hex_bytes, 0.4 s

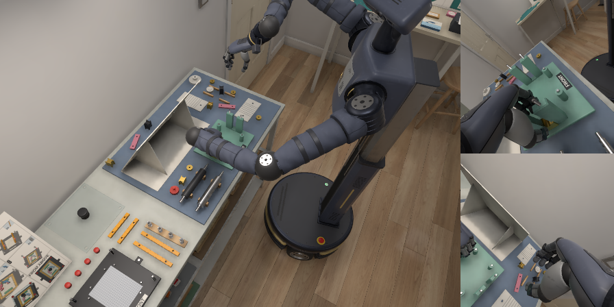R 55 846 1011, 0 100 0, -96 0 29, 39, tips 15 19 125, 21 73 126, 4 73 125, -12 74 122, -28 75 109. L -28 1112 805, 1 100 2, -48 2 -88, 35, tips 15 -22 124, 22 -72 125, 4 -72 125, -12 -72 122, -28 -75 109. Base. Camera 1194, 3 82 57, 100 -4 0

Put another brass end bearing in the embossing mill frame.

710A14BF07FC7F283DAF68018337F78007F37F78017ED7F88008008008008008008017694677F97ED6D7A2E80080080080080080080080080080080080080680D801800800800
